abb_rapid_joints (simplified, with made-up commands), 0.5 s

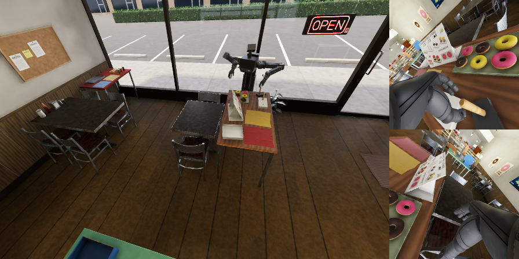R joints 123 19 -112 89 86 -67 71, 588 -29 307, 0 0 -100, 100 0 0, 81, tips 13 -10 103, 18 89 104, 3 90 105, -11 90 102, -24 88 86. L joints 68 102 -72 127 83 -47 13, 405 384 171, 0 0 -100, -97 26 0, 37, tips 12 -15 104, 20 -65 105, 6 -64 105, -8 -33 56, -18 -32 50. Torso joints 697. Base. Camera 2808 1017 1401, -57 -48 -67, -60 80 -6
T_ROB_R: MoveAbsJ [122.6,19.3,-111.6,88.8,85.9,-66.9,71.1], v10, fine, tool0;
T_ROB_R: g_MoveTo 80.6;
T_ROB_R: Set_thumb [12.5,-10.3,103.3];
T_ROB_R: Set_index [17.8,89.0,104.3];
T_ROB_R: Set_middle [3.3,89.6,105.3];
T_ROB_R: Set_ring [-10.6,89.9,102.2];
T_ROB_R: Set_little [-23.7,87.8,85.8];
T_ROB_L: MoveAbsJ [67.7,102.4,-72.4,126.6,83.4,-47.4,13.2], v10, fine, tool0;
T_ROB_L: g_MoveTo 37.0;
T_ROB_L: Set_thumb [12.4,-14.8,104.2];
T_ROB_L: Set_index [20.2,-64.6,105.2];
T_ROB_L: Set_middle [5.6,-64.2,105.3];
T_ROB_L: Set_ring [-8.3,-33.5,55.6];
T_ROB_L: Set_little [-18.0,-32.2,49.7];
Set_torso [696.6];
Set_base [0.0,0.0,0.0];

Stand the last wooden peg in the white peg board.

T_ROB_L: MoveAbsJ [63.4,100.9,-77.5,125.4,76.2,-39.9,16.1], v100, fine, tool0;
T_ROB_L: Set_thumb [12.4,-14.9,104.2];
T_ROB_L: Set_index [19.9,-64.7,104.9];
T_ROB_L: Set_middle [5.5,-64.4,105.3];
T_ROB_L: Set_ring [-8.3,-33.4,55.6];
T_ROB_L: Set_little [-17.8,-32.3,49.8];
